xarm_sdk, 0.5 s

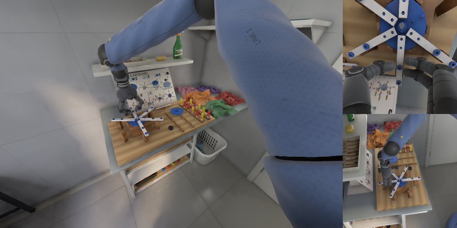R 785 122 101, 4 -7 -100, -37 93 -8, 18, tips 0 -22 159, 15 19 160, -15 19 160. Base. Head -10 35. Camera 143 -17 515, 80 -14 -58, -17 -99 0
arm.set_servo_cartesian([784.7, 121.7, 101.0, -175.6, 0.8, -158.2])
arm.set_gripper_position(101)
arm.move_thumb(0.0, -21.5, 159.2)
arm.move_index(15.2, 19.1, 160.3)
arm.move_middle(-15.2, 19.1, 160.4)
base.move(0.0, 0.0, 0.0)
head.move(-9.8, 34.9)

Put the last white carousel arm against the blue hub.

arm.set_servo_cartesian([819.6, 72.2, 132.7, -177.4, 2.6, -178.1])
arm.set_gripper_position(127)
arm.move_thumb(0.0, -23.5, 159.1)
arm.move_index(15.2, 21.9, 160.3)
arm.move_middle(-15.2, 21.9, 160.3)
base.move(0.0, 0.2, 0.0)
head.move(-9.7, 35.0)
